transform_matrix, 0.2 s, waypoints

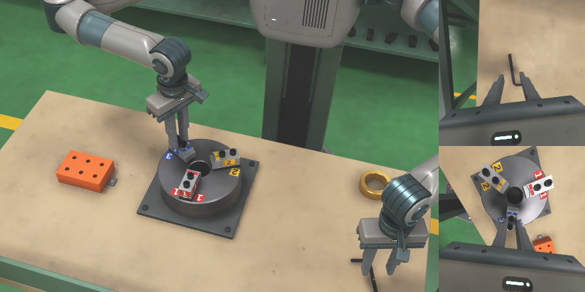R 514 -208 134, 0 0 -100, 86 -50 0, 21. L 677 315 47, 0 0 -100, 32 -95 0, 44. Base. Camera 1361 171 1137, -63 -20 -75, -30 95 -1
right matrix: 0.503 0.864 -0.002 0.514 0.864 -0.503 0.004 -0.208 0.002 -0.004 -1.000 0.134; gripper: 0.021
left matrix: 0.949 0.316 0.002 0.677 0.316 -0.949 0.004 0.315 0.003 -0.003 -1.000 0.047; gripper: 0.044
base: 0.000 0.000 0.000

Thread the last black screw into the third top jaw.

right matrix: 0.505 0.863 0.000 0.525 0.863 -0.505 0.002 -0.183 0.002 -0.001 -1.000 0.133; gripper: 0.019
left matrix: 0.949 0.316 -0.002 0.679 0.316 -0.949 0.002 0.316 -0.001 -0.002 -1.000 0.045
base: -0.001 0.000 0.000
